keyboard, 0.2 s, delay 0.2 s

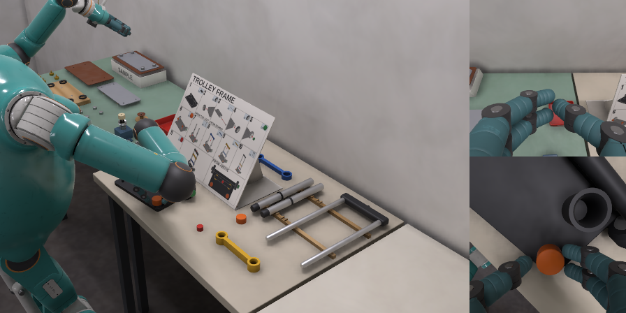R -242 1030 1466, 3 100 5, 100 -3 5, 32, tips 0 -25 145, 12 23 146, -12 25 146. L -374 681 1951, 65 63 42, 55 -1 -84, 0, tips 0 13 144, 12 -1 145, -12 -1 145. Base. Camera 1823, 0 52 86, 100 1 0

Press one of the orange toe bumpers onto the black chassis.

R> d13 f1 l2 z2 thumb 0 0 1 middle 0 1 1 L> thumb 0 -5 -3 index 0 4 -2 middle 0 4 -2
